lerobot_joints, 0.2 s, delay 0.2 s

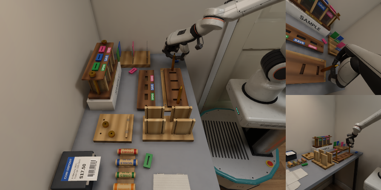R joints 7 -13 132 -49 32 33, 523 -123 100, -1 -21 -98, 93 -36 6, 0, tips 25 51 154, 26 80 156, 9 64 89, -14 61 79, -31 60 72. Torso joints 377. Base. Camera 610 645 620, 9 -67 -73, -100 -9 -3
{"j1.pos": 7.2, "j2.pos": -12.7, "j3.pos": 132.3, "j4.pos": -49.3, "j5.pos": 32.3, "j6.pos": 33.2, "grip.pos": 0, "thumb_x.pos": 24.7, "thumb_y.pos": 50.9, "thumb_z.pos": 153.9, "index_x.pos": 26.0, "index_y.pos": 79.8, "index_z.pos": 156.2, "middle_x.pos": 8.9, "middle_y.pos": 64.0, "middle_z.pos": 89.1, "ring_x.pos": -14.2, "ring_y.pos": 61.2, "ring_z.pos": 79.4, "little_x.pos": -31.1, "little_y.pos": 59.7, "little_z.pos": 71.9, "t1.pos": 376.7, "forward.pos": 0.0, "left.pos": 0.0, "turn_left.pos": 0.0}

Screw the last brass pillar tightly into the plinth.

{"j1.pos": -1.7, "j2.pos": -4.8, "j3.pos": 124.9, "j4.pos": -67.0, "j5.pos": 59.8, "j6.pos": 60.0, "grip.pos": 0, "thumb_x.pos": 26.4, "thumb_y.pos": 67.1, "thumb_z.pos": 145.3, "index_x.pos": 29.0, "index_y.pos": 62.7, "index_z.pos": 146.6, "middle_x.pos": 8.9, "middle_y.pos": 63.3, "middle_z.pos": 88.8, "ring_x.pos": -14.4, "ring_y.pos": 61.6, "ring_z.pos": 79.1, "little_x.pos": -30.5, "little_y.pos": 59.7, "little_z.pos": 71.9, "t1.pos": 376.7, "forward.pos": 0.1, "left.pos": 0.0, "turn_left.pos": 0.0}
